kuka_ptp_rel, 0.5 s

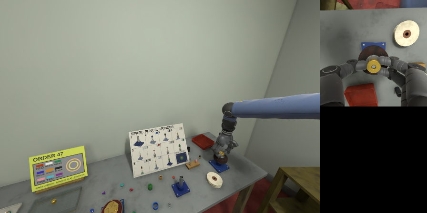R joints 113 28 -127 91 -64 19 27, 854 -212 105, 0 0 -100, -55 84 0, 22, tips 0 -25 158, 15 19 159, -15 20 159. Torso joints 644. Base. Camera 147 21 700, 89 28 -35, 30 -95 -1

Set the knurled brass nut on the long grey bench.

PTP_REL {A1 4.32, A2 -3.15, A3 -8.38, A4 1.10, A5 7.75, A6 3.83, A7 -51.66}
GRIP(7.6)
SET_torso({t1 1.4})
